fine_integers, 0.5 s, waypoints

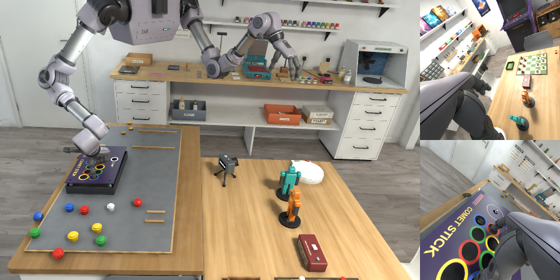R 147 -388 954, 2 1 -100, -65 76 0, 51, tips 14 1 125, 24 89 126, 5 45 63, -12 43 56, -28 40 51. L 589 256 1362, 0 0 -100, -100 0 0, 96, tips 15 12 123, 26 -105 124, 5 -106 125, -16 -106 122, -40 -102 103. Base. Camera 1173 -915 1723, -55 68 -48, 75 66 7
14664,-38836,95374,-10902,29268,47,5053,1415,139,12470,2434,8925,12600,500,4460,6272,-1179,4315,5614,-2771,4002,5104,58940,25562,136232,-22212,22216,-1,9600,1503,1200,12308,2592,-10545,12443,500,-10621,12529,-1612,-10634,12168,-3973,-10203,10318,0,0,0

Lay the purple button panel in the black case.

14513,-38968,94374,-10745,29358,-23,3550,1841,3774,12157,2229,5576,12118,500,4464,6267,-1171,4323,5616,-2750,4010,5097,58992,25555,136210,-22212,22217,-1,9600,1500,1199,12308,2592,-10545,12443,500,-10621,12530,-1612,-10634,12168,-3973,-10203,10318,-30,37,4
